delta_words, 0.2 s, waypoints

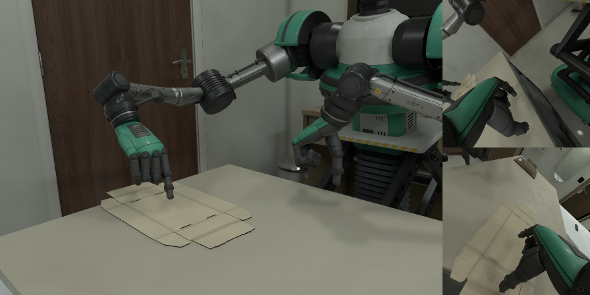R -149 287 798, 0 100 1, 68 0 -73, 72, tips 15 -12 123, 15 106 124, 6 43 75, -10 40 66, -22 39 60. L 198 283 819, 8 99 -9, 66 -12 -75, 41, tips 14 -8 125, 15 -85 125, 6 -43 74, -10 -40 66, -21 -39 59. Base. Camera 319, -1 25 97, 100 3 0

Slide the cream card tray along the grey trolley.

R right 10 down 5 near 10 cw 1 close 1t500500500i501500500m500500500r500500501l500500500 L down 1 tipaway 0 open 1t500501500i500500500m500500499r500500500l500500500 B500499500
